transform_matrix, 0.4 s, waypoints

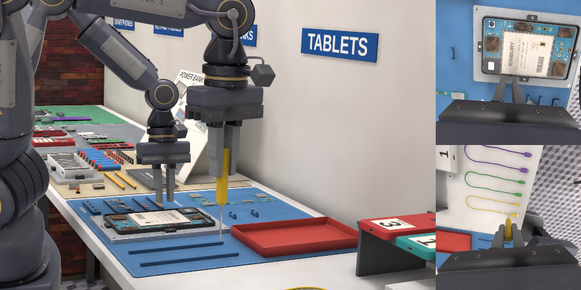R 348 -402 1075, 0 0 -100, -96 -27 0, 15. L 442 105 896, 0 -17 -99, -100 -1 0, 14. Base. Camera -86 -1355 1301, 40 90 -18, 92 -40 4
right matrix: 0.270 -0.963 0.002 0.348 -0.963 -0.270 -0.003 -0.402 0.004 -0.001 -1.000 1.075; gripper: 0.015
left matrix: 0.008 -1.000 0.001 0.442 -0.986 -0.008 -0.165 0.105 0.165 0.000 -0.986 0.896; gripper: 0.014
base: 0.000 0.000 0.000

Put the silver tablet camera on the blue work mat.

right matrix: 0.270 -0.963 0.002 0.348 -0.963 -0.270 -0.002 -0.403 0.002 -0.002 -1.000 1.075; gripper: 0.000
left matrix: 0.009 -1.000 -0.002 0.486 -1.000 -0.008 -0.007 -0.009 0.007 0.002 -1.000 0.893
